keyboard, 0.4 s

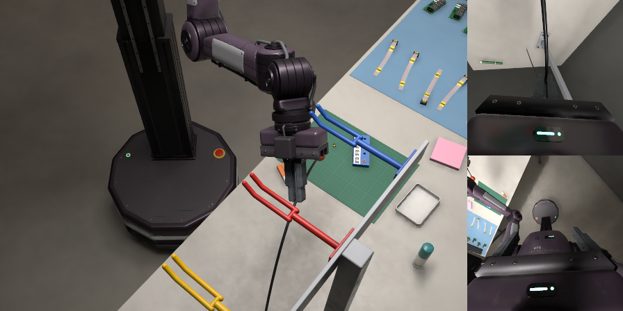R -345 385 804, 0 100 0, -100 0 1, 110. L 77 828 464, 6 73 -68, 86 -37 -34, 4. Camera 2026, -4 83 55, 100 5 0

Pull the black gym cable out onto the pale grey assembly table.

L> a21 f78 w18 i1 q6 j8 x4
